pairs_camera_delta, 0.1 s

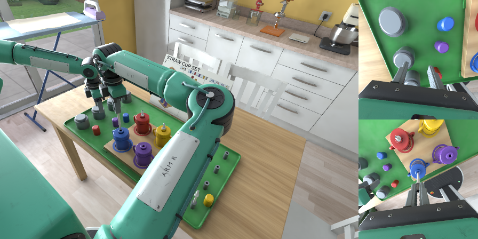R -237 -40 723, -10 74 67, 58 59 -56, 7. L -394 -61 935, -10 74 67, 55 60 -58, 48. Base. Camera 721, 10 -73 -67

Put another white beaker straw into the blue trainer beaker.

R: position x=+2 y=+6 z=+5 grip=-7 | L: position x=+0 y=+0 z=+0 | base forward=+0 left=+0 turn_left=+0.0
